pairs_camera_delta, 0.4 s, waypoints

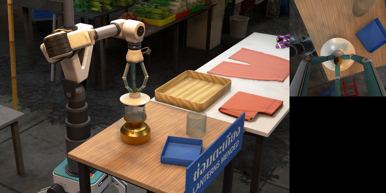R -46 -33 2059, 0 91 42, 13 42 -90, 24, tips 0 -17 199, 16 10 199, -17 9 199. Base. Camera 1092, 0 -91 -42

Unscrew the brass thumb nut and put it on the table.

position x=+1 y=+0 z=-1 rotation rx=-0.1 ry=-53.9 rz=-25.3 grip=-16 thumb thumb_x=+0 thumb_y=+11 thumb_z=-3 index index_x=-12 index_y=-9 index_z=-4 middle middle_x=+15 middle_y=-7 middle_z=-5 | base forward=+0 left=+0 turn_left=+0.0
